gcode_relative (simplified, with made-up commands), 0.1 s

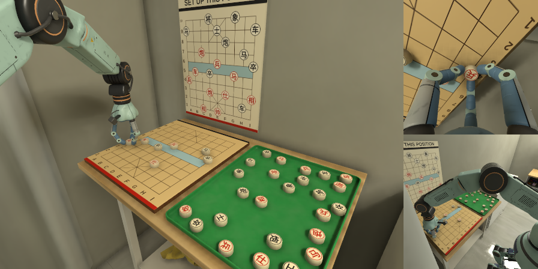R 551 251 30, -1 0 -100, 10 100 0, 26, tips 0 -21 147, 20 10 146, -17 10 146. Base. Camera 36 -404 413, 76 49 -43, 52 -85 -4

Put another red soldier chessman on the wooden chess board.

G91 G1 X0.0 Y0.0 Z0.0 A0.0 B0.0 C0.0 S33.2
M100 (thumb) 0.0 -2.4 0.0
M100 (index) 2.3 1.3 0.2
M100 (middle) -2.3 1.2 0.2
